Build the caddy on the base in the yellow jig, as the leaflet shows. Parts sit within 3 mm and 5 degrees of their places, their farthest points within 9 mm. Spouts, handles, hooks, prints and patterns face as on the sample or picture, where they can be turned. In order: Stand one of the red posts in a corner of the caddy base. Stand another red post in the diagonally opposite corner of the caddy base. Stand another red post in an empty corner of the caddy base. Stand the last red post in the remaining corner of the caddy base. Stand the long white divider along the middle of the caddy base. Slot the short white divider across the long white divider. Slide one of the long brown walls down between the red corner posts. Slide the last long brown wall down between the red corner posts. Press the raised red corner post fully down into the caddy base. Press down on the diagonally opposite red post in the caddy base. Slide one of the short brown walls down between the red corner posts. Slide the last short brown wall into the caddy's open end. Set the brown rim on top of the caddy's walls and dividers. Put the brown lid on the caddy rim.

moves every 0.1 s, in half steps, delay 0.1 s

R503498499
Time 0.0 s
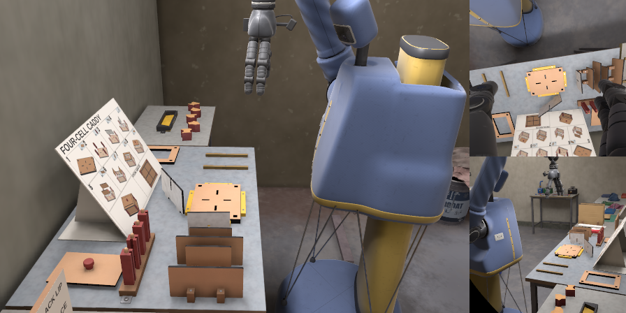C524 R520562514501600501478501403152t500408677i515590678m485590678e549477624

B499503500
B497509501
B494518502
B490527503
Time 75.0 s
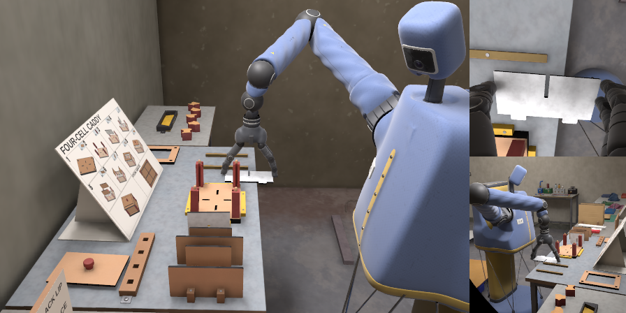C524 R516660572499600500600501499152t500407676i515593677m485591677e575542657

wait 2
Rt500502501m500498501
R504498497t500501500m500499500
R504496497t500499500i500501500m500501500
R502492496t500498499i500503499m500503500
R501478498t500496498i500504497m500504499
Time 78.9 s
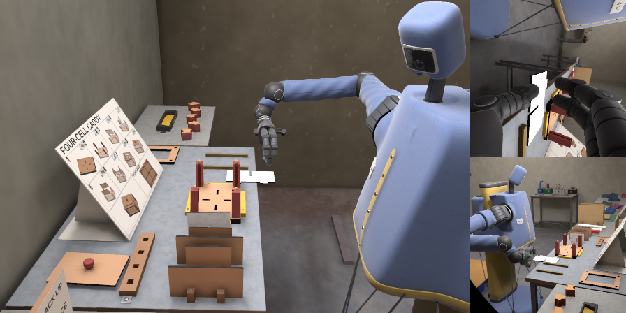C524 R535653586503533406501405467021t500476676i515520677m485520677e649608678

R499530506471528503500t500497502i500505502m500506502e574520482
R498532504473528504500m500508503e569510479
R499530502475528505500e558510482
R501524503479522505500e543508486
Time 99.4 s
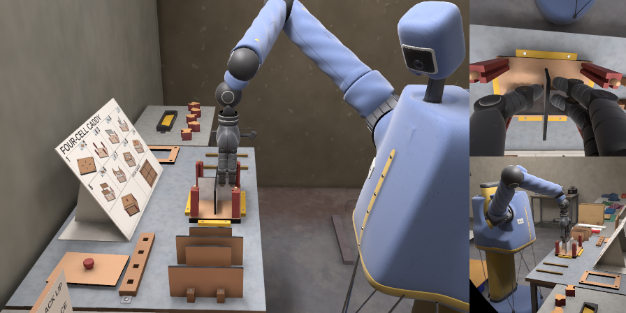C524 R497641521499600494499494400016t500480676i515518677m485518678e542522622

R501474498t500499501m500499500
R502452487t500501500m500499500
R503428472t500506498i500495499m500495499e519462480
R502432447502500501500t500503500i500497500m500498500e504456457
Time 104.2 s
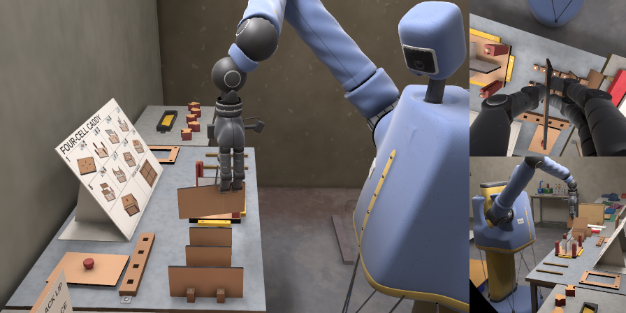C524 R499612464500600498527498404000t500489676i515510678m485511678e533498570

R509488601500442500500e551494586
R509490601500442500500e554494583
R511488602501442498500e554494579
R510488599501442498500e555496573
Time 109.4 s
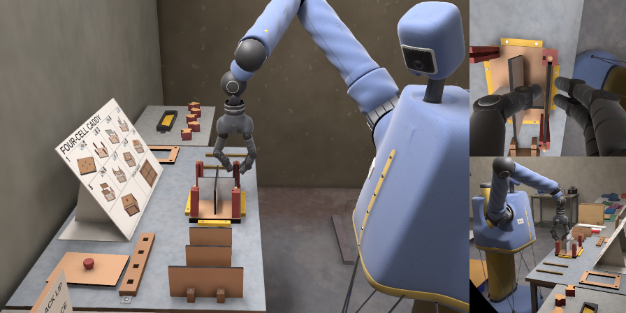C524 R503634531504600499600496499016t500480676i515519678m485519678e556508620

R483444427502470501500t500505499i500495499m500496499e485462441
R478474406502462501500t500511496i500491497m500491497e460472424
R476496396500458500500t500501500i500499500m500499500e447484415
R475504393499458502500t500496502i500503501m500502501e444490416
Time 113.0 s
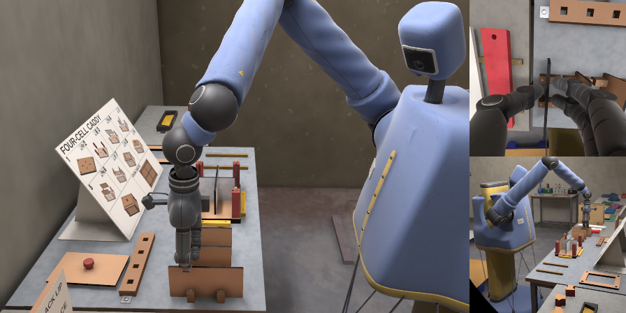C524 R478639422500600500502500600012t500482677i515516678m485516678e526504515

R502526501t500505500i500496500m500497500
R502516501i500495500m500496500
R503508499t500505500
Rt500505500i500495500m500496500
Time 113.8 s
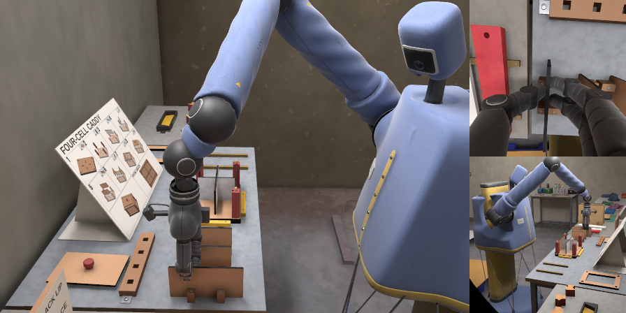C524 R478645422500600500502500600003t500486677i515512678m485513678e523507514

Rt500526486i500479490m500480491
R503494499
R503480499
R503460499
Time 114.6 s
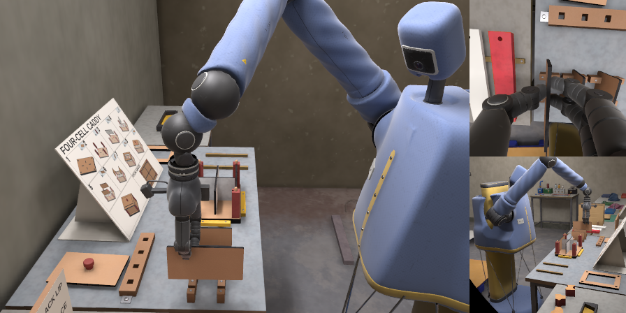C524 R478629423499600500502500600000t500489676i515511678m485512677e529500516

R498434575501530498500e519472568
R498460593501538498500e508482582
R497476604501542498500e501490590
R498484606501544498500e502496589
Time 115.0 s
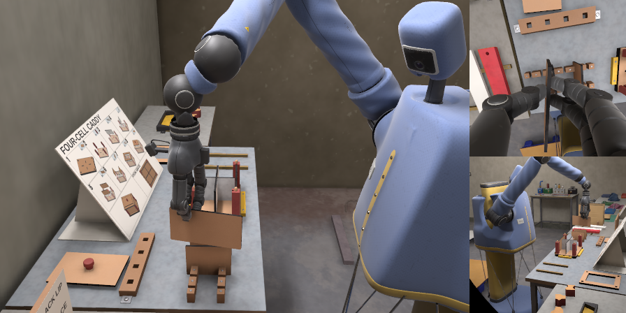C524 R477616439500600500526500596000t500489676i515511678m485512677e535493531

R499488605503544499500
R500488603504544497500
R499486605504544497500
R497488604502544496500
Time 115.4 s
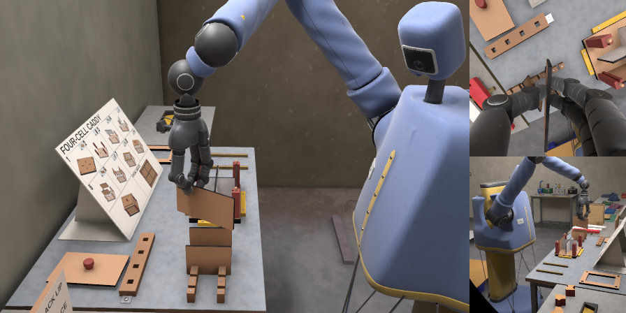C524 R476614462501600501556499583000t500489676i515511678m485512677e536492551

R499488605501544498500
R497488604503544499500e519502577
R497486604504544497500e525502571
R498486602504544497500e524506573
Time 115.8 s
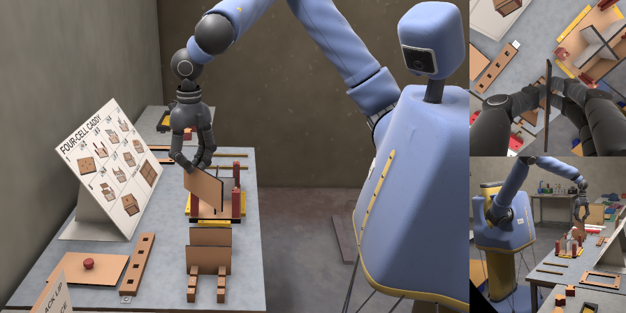C524 R475612486502600501580498560000t500489676i515511678m485512677e539493570

R499488605501544498500e524510577
R499488605501544498500
R497486604501544498500
R497488604504544497500
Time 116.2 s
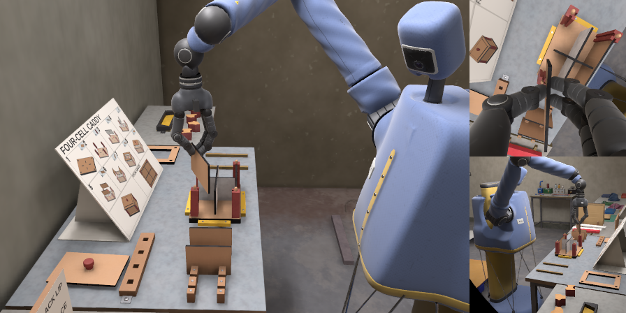C524 R474609508503600499595497531000t500489676i515511678m485512677e546495588

R497498599504542497500e527516563
R498510593501538498500e521520560
R500522563501526498500
R501526530503514499500
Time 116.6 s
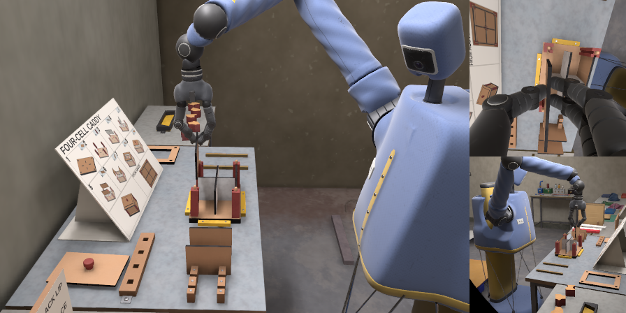C524 R473610529504600498600496502000t500489676i515511678m485512677e552499603

R502518505
R501506498
Rt500523487m500480490
hold
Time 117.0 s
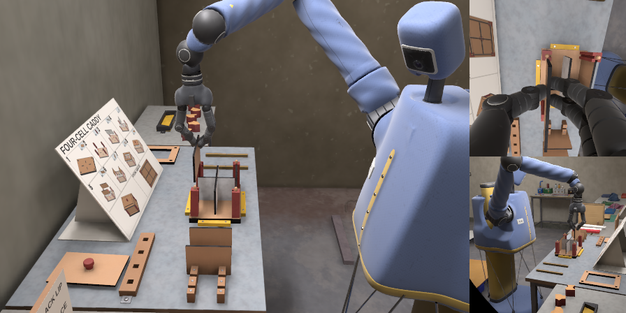C524 R473614532505600499600495498000t500489676i515511678m485512677e551501606

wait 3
R502496496
R503496495
R501496494
hold
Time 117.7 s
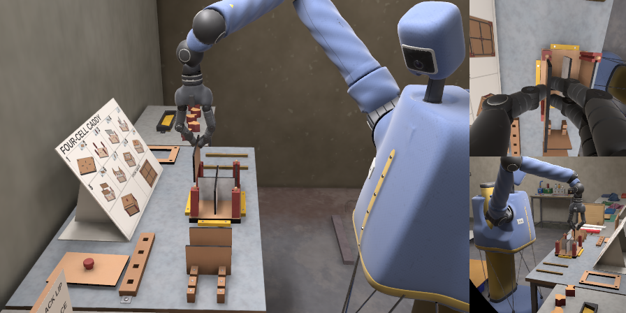C524 R473614532505600500600495498000t500489676i515511678m485512677e551501606

hold
hold
R502508496
R503518495501500503500
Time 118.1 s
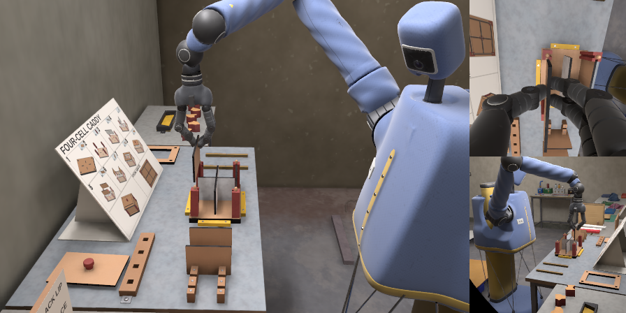C524 R473614531505600500600495498000t500489676i515511678m485512677e551501605

R502522496
R502518496
R504518497500498500500
R504514497
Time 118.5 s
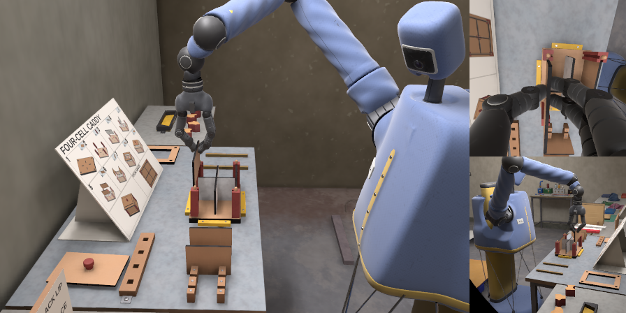C524 R473619531504600500600496498000t500489676i515511678m485511677e549503606

R502508496
hold
hold
hold
R501486498t500523488i500478489
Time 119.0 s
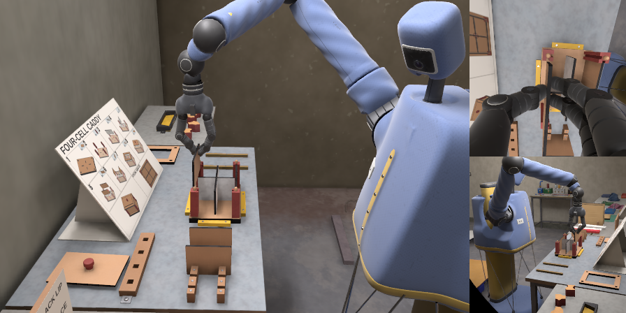C524 R473620531504600499600496499000t500489676i515511678m485511677e548504607

R501474498e508486488
R504468497
R504470497
R501480498
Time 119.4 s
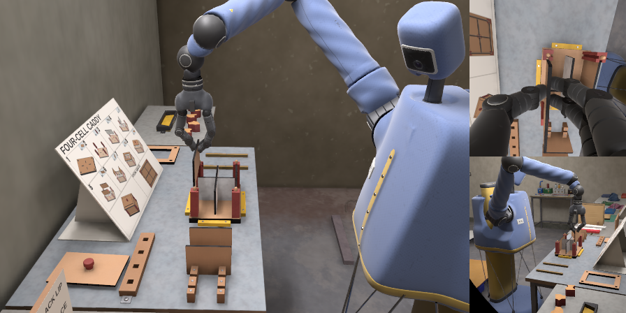C524 R473617531504600500600496499000t500489676i515511678m485511677e550502606

R501490498
hold
hold
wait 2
R503498499
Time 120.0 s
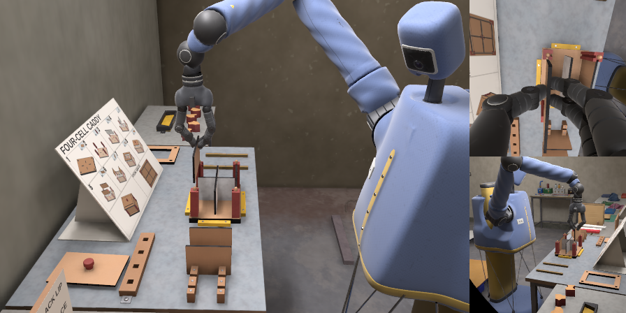C524 R473614531504600500600496499000t500489676i515511678m485511677e551501605

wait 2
R501496498
hold
R502498496
R501506494503500499500
R500516491504500497500
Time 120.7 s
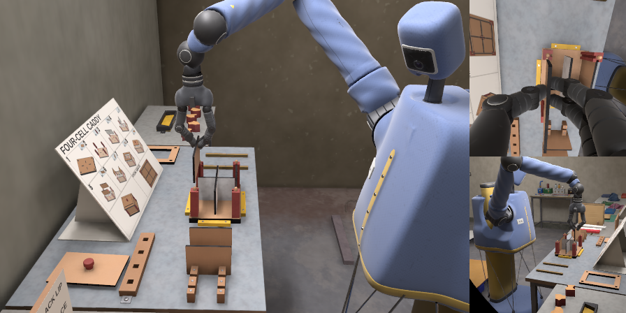C524 R473614531504600500600496499000t500489676i515511678m485511677e551501605

R499518493
R502516496
R503516499
R503514499
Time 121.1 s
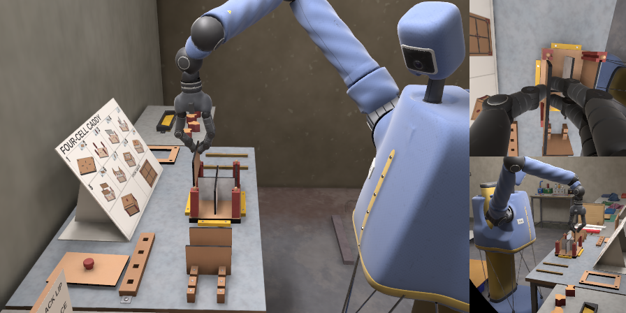C524 R473619530505600502600495499000t500489676i515511678m485511677e548502604

R502508496
hold
R502500496
hold
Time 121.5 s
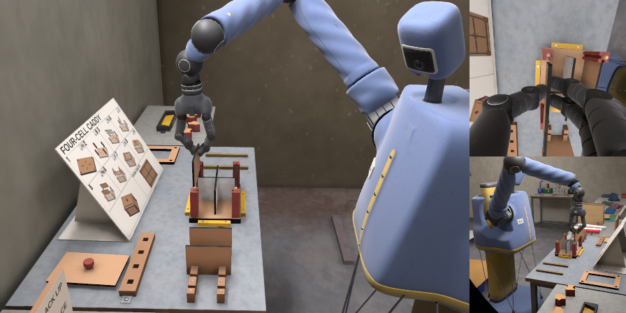C524 R473620530505600501600495499000t500489676i515511678m485511676e547504605

R502498496
R502486496
R502474496
R503468499e511482488
R503470499
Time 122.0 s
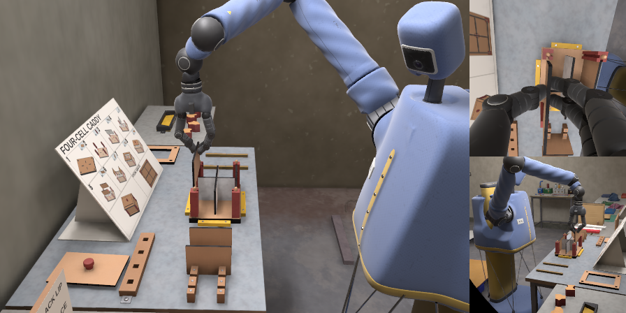C524 R473618530505600501600495499000t500489676i515511678m485511677e548503604

R502478496
hold
R501496498
hold
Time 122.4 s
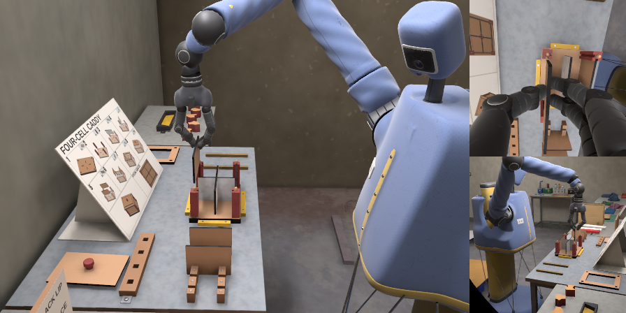C524 R473614530505600501600495499000t500489676i515511677m485511677e550500603

hold
hold
R502508496502498501500
R504518497
R504520497502500501500
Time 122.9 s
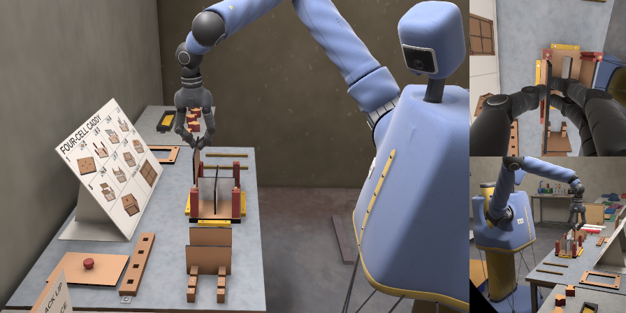C524 R473616530505600502600495500000t500489676i515511677m485511677e549500603

R504516497
R502514496
R502514496
hold
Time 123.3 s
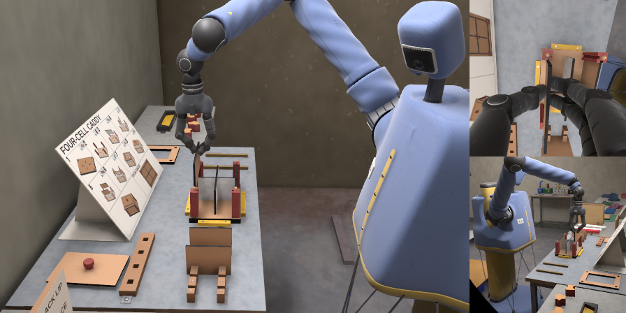C524 R473620530504600503600496499000t500489676i515511677m485511677e547502603

hold
hold
hold
R503512499
R502528501
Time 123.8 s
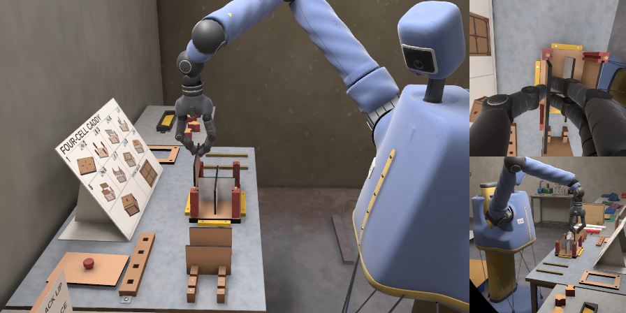C524 R473620530504600503600496499000t500489676i515511677m485511677e547503603

R499542502
R500548500501502498500e476524503
R500552500t500522489i500478489m500481491e476526503
R500548500e478528509
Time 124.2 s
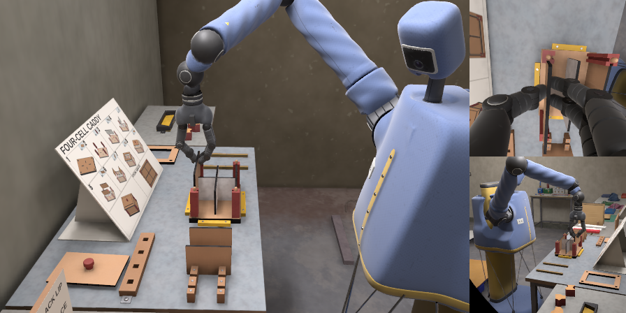C524 R473629531505600503600495499000t500489676i515511677m485511677e543507604

R502538501e481524511
R502528501t500517492i500483492m500485494e487518509
R503518499t500506498i500494498m500495498e490514506
R503514499t500499500i500501500m500501500e491512504
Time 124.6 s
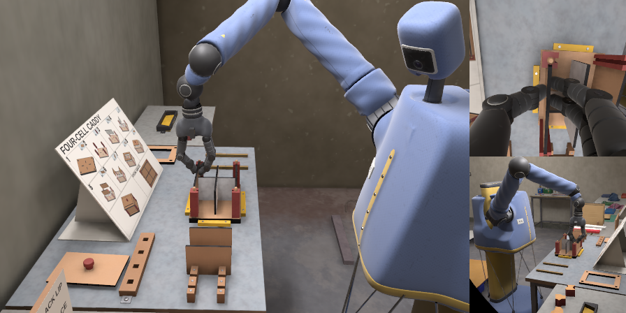C524 R473638531505600503600495499000t500489676i515511678m485511677e539511605

Rt500498500i500502500m500502500e495506502
Rt500497500i500503500m500503500
Rt500496500i500504500m500504500
Rt500492500i500507500m500507500
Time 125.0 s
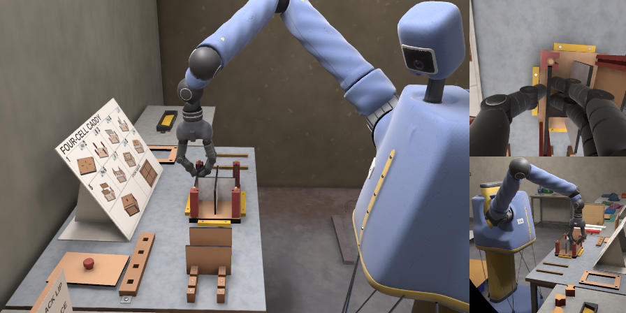C524 R473640531505600503600495499004t500486676i515513678m485514677e539512605

R502496496m500505501
Ri500504500
hold
hold
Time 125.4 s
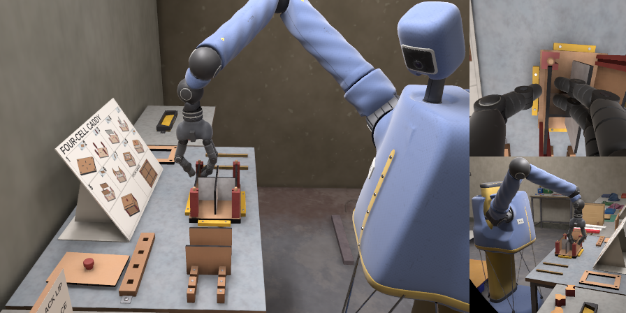C524 R473640531505600503600495499018t500479676i515520678m485520678e539512605

R501484498
R500468496500502500500
R502444483499504502500
R502428470499508502500t500504500i500496500m500495500e519472485
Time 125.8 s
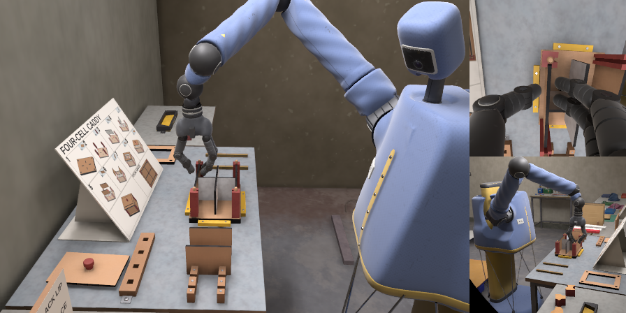C524 R473636531505600503600495498019t500478676i515520678m485520678e540510605

R503434445499516502500t500505500i500495500e506474470
R500452424499524502500m500494500e489484461
R498476411498528504500t500501500i500499500m500499500e473498460
R500492406498528504500t500505498i500496498m500495498e465506458
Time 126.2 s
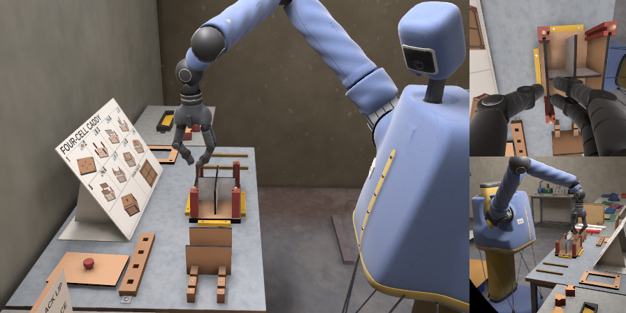C524 R473624518503600501599497484010t500483676i515516678m485515678e541505599

R502506407498528504500t500502500i500498500m500499500e459512457
R500512415498526504500t500504499i500497499m500496499e460516460
R501514440498518504500t500507497i500494498m500493498
R502514465498510504500t500499500i500501500m500501500
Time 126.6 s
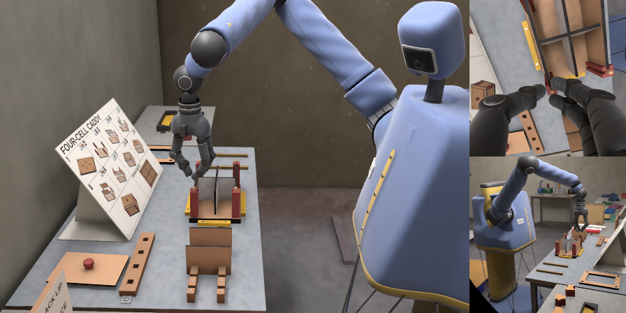C524 R473626500501600501594499465004t500486676i515513677m485512678e534506589

R503510486499504502500t500498501i500501501
hold
R502498496m500502501
Rt500499501
hold
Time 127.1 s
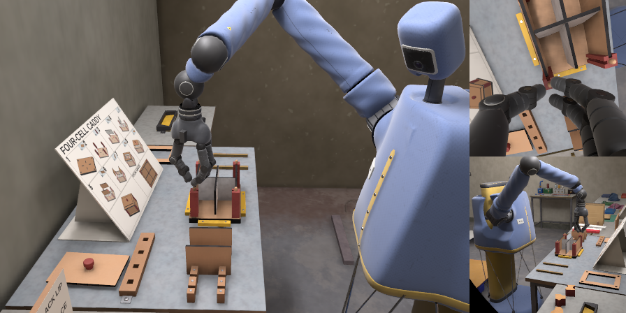C524 R473628497500600500593500463005t500486676i515514678m485513678e531508587

hold
R501506498
R501516498
R503522499
R503522499
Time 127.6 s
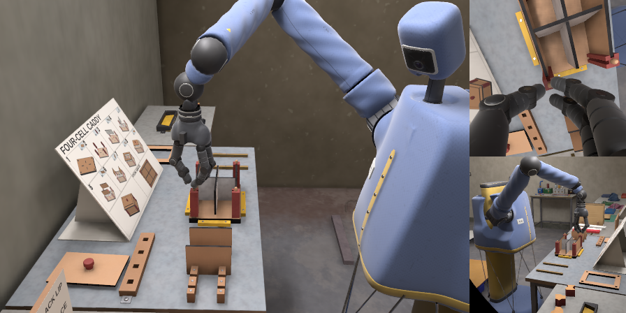C524 R473629497500600500593500463006t500485677i515514678m485514678e530509587

R501518498
R501512498
R501506503
R501508507i500501501
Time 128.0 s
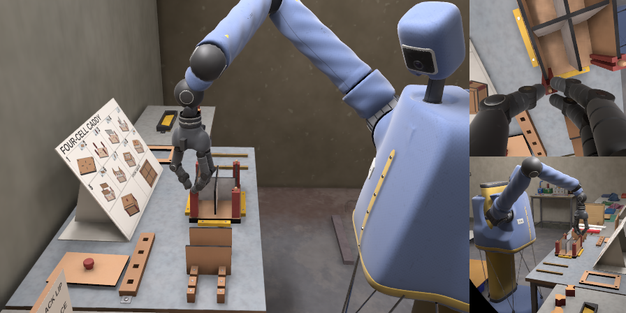C524 R473633497500600500593500463006t500485677i515513677m485513678e528511587

R500508509
R501510507
R501514503i500504503
R500518500
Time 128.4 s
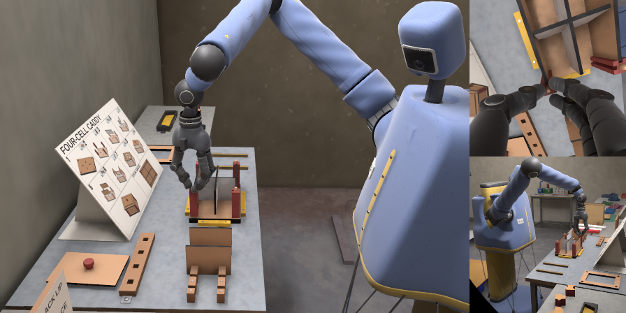C524 R473634499500600500593500463004t500485677i515510676m485513678e528511589

R500522500i500506505
R502526501i500507505
Ri500509506
Rt500502500i500510507
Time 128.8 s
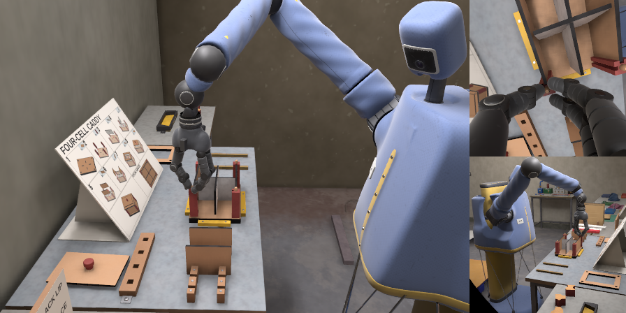C524 R473634499500600500593500463005t500484677i515509675m485513678e528512588

Rt500502499i500511507
Ri500512507
Rt500503499i500513508
R500514500i500514508
R497506501i500516508e501502503
R497500501i500516508
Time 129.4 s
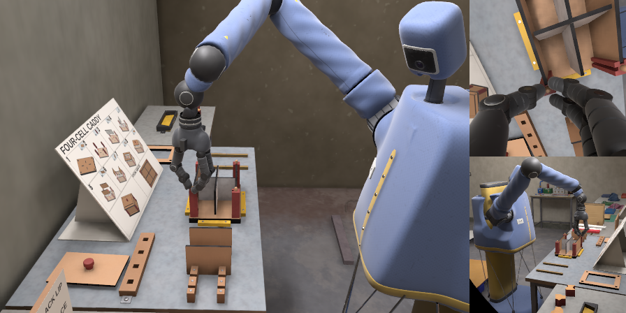C524 R472634499500600500593500463004t500485676i515510677m485513678e528512588

R500490500t500501500i500516507
R501466498t500499500
R505442503499504502500
R523434525499522502500i500494497e540474531
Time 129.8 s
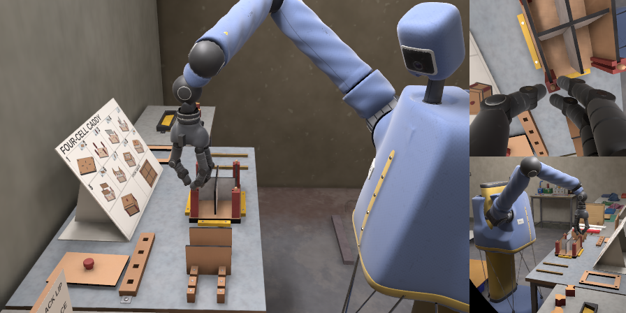C524 R472630499500600500593500463010t500486676i515525684m485514678e530510588

R543448553500542500500i500489495e549484558
R553472572500554500500i500489495e546502577
R556494575501558498500e543516584
R558506576501560498500i500497498e541522583
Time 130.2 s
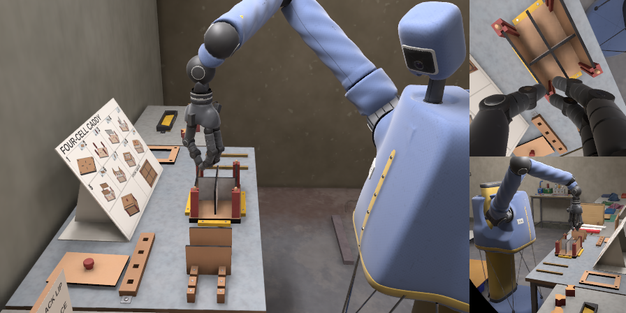C524 R480621512499600500577500436006t500485676i515515679m485514678e540506600

R558510576501560498500e543524582
R558510576501560498500e548526582
R560510577501560498500e552528580
R558510576501560498500e554528579
